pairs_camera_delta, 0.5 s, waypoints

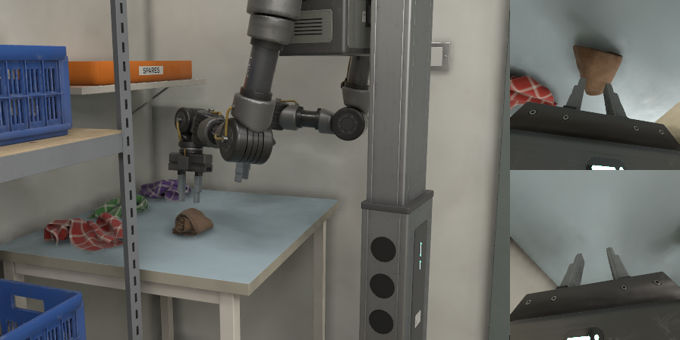R -41 21 1847, -15 96 24, -38 17 -91, 42. L -178 75 1604, -4 100 6, 93 6 -37, 34. Base. Camera 1236, -1 -98 -18

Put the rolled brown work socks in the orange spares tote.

R: position x=+0 y=+0 z=+0 | L: position x=+2 y=+13 z=-4 rotation rx=+1.8 ry=-1.9 rz=-1.1 grip=+40 | base forward=+0 left=+0 turn_left=+0.0
